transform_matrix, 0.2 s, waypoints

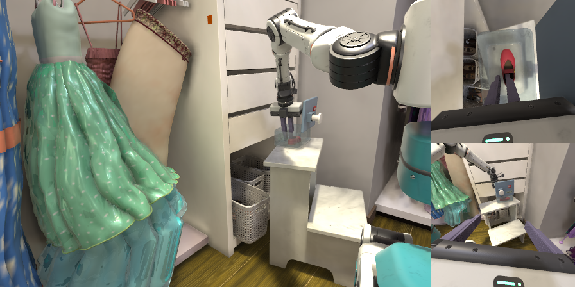R 411 -61 732, 23 89 -39, 92 -34 -22, 128. L 546 506 533, 24 -4 -97, -3 -100 3, 15. Camera -553 204 844, 81 52 -28, 52 -85 -5
right matrix: 0.329 0.915 0.232 0.411 0.307 -0.336 0.890 -0.061 0.893 -0.222 -0.392 0.732; gripper: 0.128
left matrix: 0.969 -0.035 0.243 0.546 -0.027 -0.999 -0.036 0.506 0.244 0.028 -0.969 0.533; gripper: 0.015

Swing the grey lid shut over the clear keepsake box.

right matrix: 0.329 0.915 0.232 0.411 0.307 -0.336 0.890 -0.061 0.893 -0.222 -0.391 0.732
left matrix: 0.969 -0.035 0.243 0.545 -0.027 -0.999 -0.036 0.506 0.244 0.029 -0.969 0.537
